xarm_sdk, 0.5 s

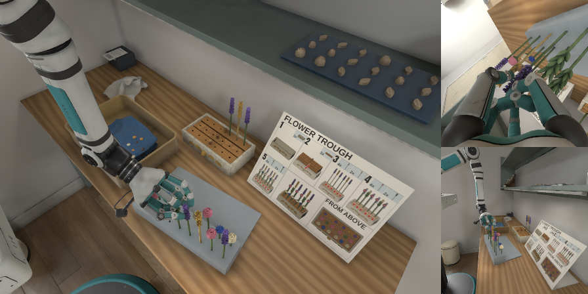R 454 -116 227, 29 -81 -50, 94 35 -1, 25, tips 0 -14 146, -10 3 116, 14 19 146, -14 20 146, 20 7 91. Base. Camera 294 -403 847, 47 46 -76, 72 -70 2
arm.set_servo_cartesian([454.4, -116.4, 227.3, -178.8, 59.9, 111.3])
arm.set_gripper_position(135)
arm.move_thumb(0.0, -13.8, 146.1)
arm.move_index(-10.2, 3.2, 116.3)
arm.move_middle(14.0, 18.9, 145.6)
arm.move_ring(-14.3, 19.7, 145.7)
arm.move_little(20.5, 6.7, 90.5)
base.move(0.0, 0.0, 0.0)

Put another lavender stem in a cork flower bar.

arm.set_gripper_position(28)
arm.move_thumb(0.0, -3.5, 142.9)
arm.move_index(-12.9, 4.2, 111.6)
arm.move_middle(10.1, 12.3, 143.4)
arm.move_ring(-11.5, 15.6, 144.4)
arm.move_little(20.0, 6.9, 93.6)
base.move(-0.2, -0.2, 0.0)
